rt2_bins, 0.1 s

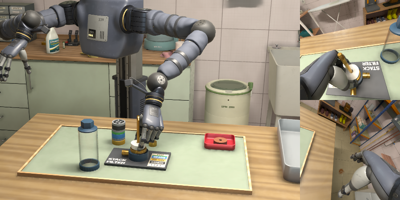R 593 7 241, 0 0 -100, 100 0 0, 96, tips 15 -12 123, 21 106 124, 4 106 125, -13 107 122, -28 104 102. L 529 541 73, 23 -27 -93, -69 -72 4, 29, tips 15 -15 125, 15 -75 126, 6 -43 73, -10 -40 64, -21 -39 58. Base. Camera 1605 1353 693, -77 -55 -33, -58 81 0

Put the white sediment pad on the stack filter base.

0 128 128 128 128 128 128 0 128 128 128 128 128 128 128 128 128 128 128 128 128 128 128 128 128 128 128 128 128 171 128 129 128 128 126 128 128 128 128 128 128 128 128 128 128 128 128 128
